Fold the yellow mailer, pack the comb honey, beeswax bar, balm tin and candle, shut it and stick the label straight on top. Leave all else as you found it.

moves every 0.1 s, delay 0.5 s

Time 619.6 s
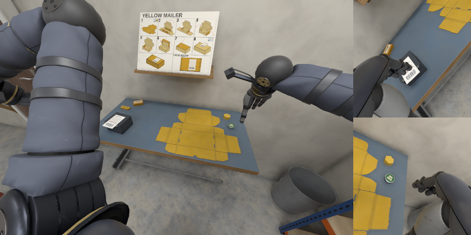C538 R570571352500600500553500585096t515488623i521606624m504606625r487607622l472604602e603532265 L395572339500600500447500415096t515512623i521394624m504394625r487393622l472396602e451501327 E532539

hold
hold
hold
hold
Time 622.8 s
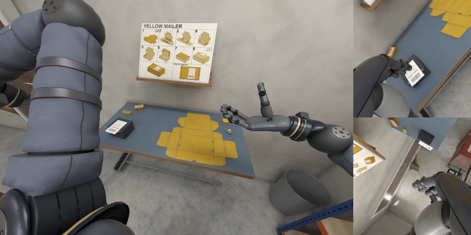C538 R560544337461434564425563519096t515488623i521606624m504606625r487607622l472604602e627571230 L395574339500600500447500415096t515512623i521394624m504394625r487393622l472396602e451500328 E532539

R537539487470510540500
R530543483470509538500
R523544479471509536500e499501471
R516544475472509534500e498502472
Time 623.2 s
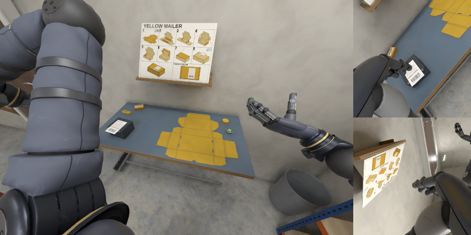C538 R585554337513463592402511518096t515488623i521606624m504606625r487607622l472604602e629577215 L395573339500600500447500415096t515512623i521394624m504394625r487393622l472396602e451500328 E532539

R508544472472507532500e498500474
R502540470474507530500
R497537469475506528500
R494533469476505525500e498493481
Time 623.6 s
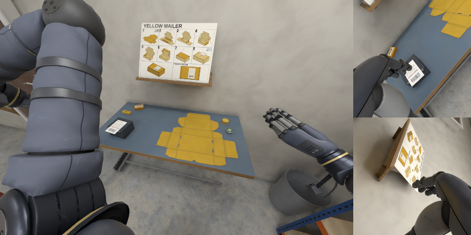C538 R597572330531514594410472534096t515488623i521606624m504606625r487607622l472604602e629578202 L395574339500600500447500415096t515512623i521394624m504394625r487393622l472396602e451500328 E532539

R491528469478505522500e497496483
R489524470480505520500e498494484
R489519472482504518500e498494487
R489515475483503516500e498496490
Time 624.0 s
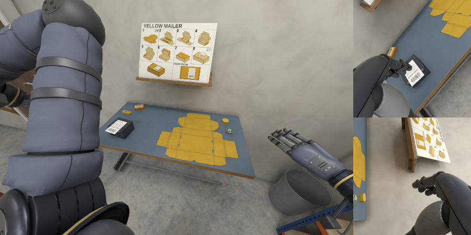C538 R598594314520567572436453561096t515488623i521606624m504606625r487607622l472604602e628577191 L395573339500600500447500415096t515512623i521394624m504394625r487393622l472396602e451500328 E532539

R490512478486502513500
R491509482489501510500
R492506486491501508500
R494504490493501505500
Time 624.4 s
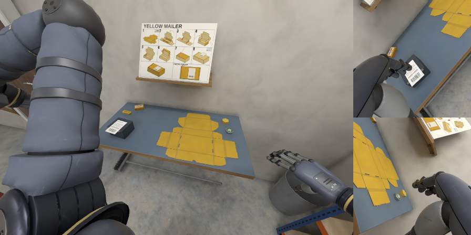C538 R593605300500588548455457578096t515488623i521606624m504606625r487607622l472604602e627575183 L395574339500600500447500415096t515512623i521394624m504394625r487393622l472396602e451500328 E532539

R497502494496501503500
R499501498
hold
hold
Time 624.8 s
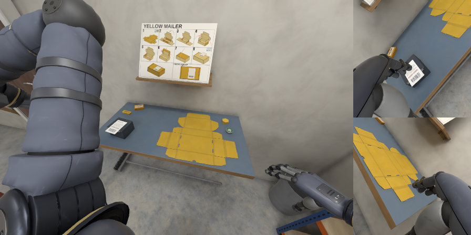C538 R589609293489593534462464585096t515488623i521606624m504606625r487607622l472604602e627572180 L395574339500600500447500415096t515512623i521394624m504394625r487393622l472396602e451500328 E532539

E499501
E483507
E455519
E423532
E402541
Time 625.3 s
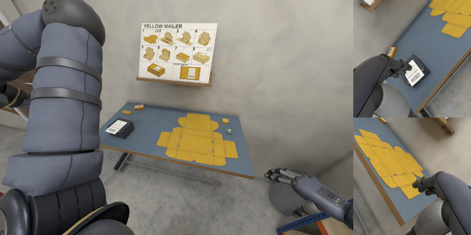C538 R588610291486594531464466587096t515488623i521606624m504606625r487607622l472604602e626572180 L395574339500600500447500415096t515512623i521394624m504394625r487393622l472396602e451500328 E532539

E400542
E419534
E451520
hold
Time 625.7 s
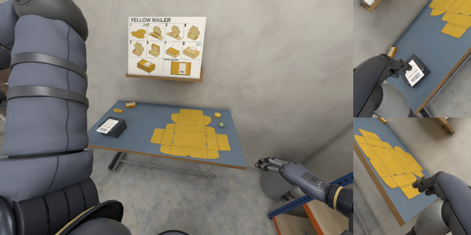C543 R573608310480594528446466577096t515488623i521606624m504606625r487607622l472604602e635570209 L374572316500600500466500406096t515512623i521394624m504394625r487393622l472396602e431498316 E520544

hold
hold
hold
hold
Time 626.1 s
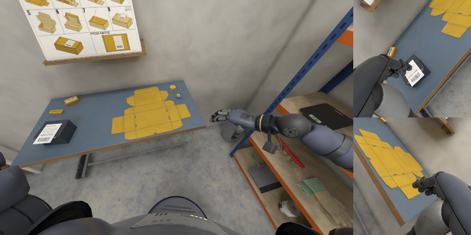C551 R544606331472594520424466555096t515488623i521606624m504606625r487607622l472604602e635568255 L354570273500600500498500400096t515512623i521394624m504394625r487393622l472396602e408496292 E501552

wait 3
L501500500499500499500
L502501500498499499500
L503501500497499498500
L504501499496499498500
L504502499495498497500e503508509
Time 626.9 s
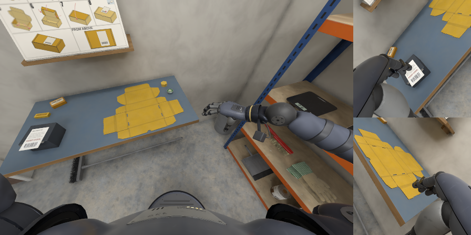C551 R542606332472594519423466554096t515488623i521606624m504606625r487607622l472604602e635568258 L353570270500600500500500400096t515512623i521394624m504394625r487393622l472396602e407496290 E500552

L505503499494498497500e503510511
L506503500494498497500e504510512
L507503500493497496500
L508503499491496495500
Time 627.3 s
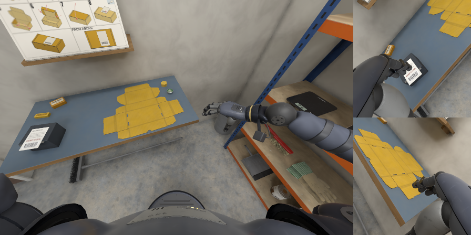C551 R542606332472594519423466554096t515488623i521606624m504606625r487607622l472604602e635568258 L355570270503600495501494400096t515512623i521394624m504394625r487393622l472396602e408497292 E500552

L508504498490496495500
L509505498489495495500e507517516
L510505498488495495500e507520517
L510505498487494495500e508521517
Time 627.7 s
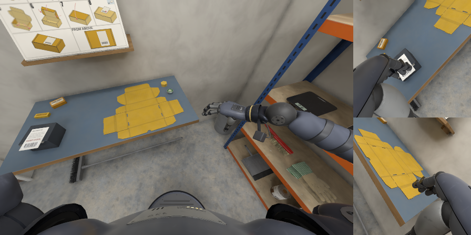C551 R543606332472594519423466554096t515488623i521606624m504606625r487607622l472604602e635568258 L357571269508599486504486401096t515512623i521394624m504394625r487393622l472396602e410502297 E500552

L511505498486493494500e509521516
L512506497485493494500e509524516
L513506496484492495500e510528517
L513507496483491496500e511531517
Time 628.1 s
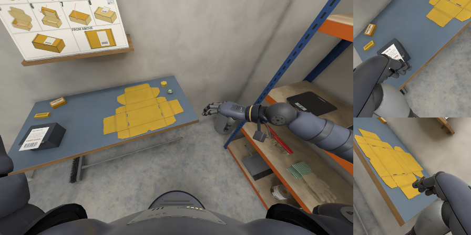C551 R542606332472594519423466554096t515488623i521606624m504606625r487607622l472604602e635568258 L362573268517594470510469406096t515512623i521394624m504394625r487393622l472396602e413508304 E500552

L513507496482491496500e511531515
L514507496481490496500e512534514
L514508495480489497500
L515508494478489498500
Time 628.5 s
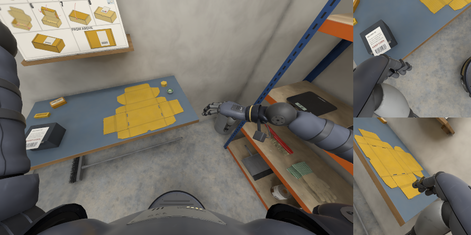C551 R542606332472594519423466554096t515488623i521606624m504606625r487607622l472604602e635568258 L368576266530581450517444419096t515512623i521394624m504394625r487393622l472396602e417519311 E500552

L515508493477489499500
L516508493476488500500
L516509492475488501500
L516509491474488503500e515550500
